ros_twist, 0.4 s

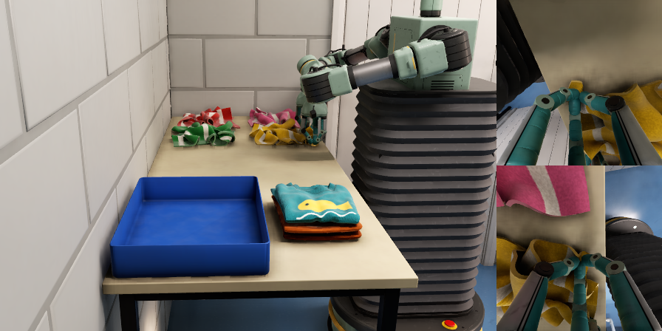R 343 -300 22, 0 0 -100, -79 61 0, 0, tips 0 -8 146, 11 6 147, -1 1 144. L 346 -139 21, 1 0 -100, 96 28 1, 1, tips 0 8 145, 10 -2 146, 3 -6 139. Base. Camera 671 1608 506, -5 -95 -31, -100 5 1

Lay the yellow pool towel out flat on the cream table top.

right_twist: {linear: {x: 0.009, y: 0.006, z: 0.072}, angular: {x: 0.00, y: 0.00, z: 0.07}}
right_gripper: {position: 0.045}
right_thumb: {thumb_x: 0.000, thumb_y: 0.000, thumb_z: 0.000}
right_index: {index_x: 0.000, index_y: 0.000, index_z: 0.000}
right_middle: {middle_x: 0.000, middle_y: 0.000, middle_z: 0.000}
left_twist: {linear: {x: 0.008, y: 0.017, z: 0.075}, angular: {x: -0.02, y: 0.02, z: 0.00}}
left_gripper: {position: 0.038}
left_thumb: {thumb_x: 0.000, thumb_y: 0.000, thumb_z: 0.000}
left_index: {index_x: 0.000, index_y: 0.000, index_z: 0.000}
left_middle: {middle_x: 0.000, middle_y: 0.000, middle_z: 0.000}
cmd_vel: {linear: {x: 0.000, y: 0.000}, angular: {z: 0.000}}
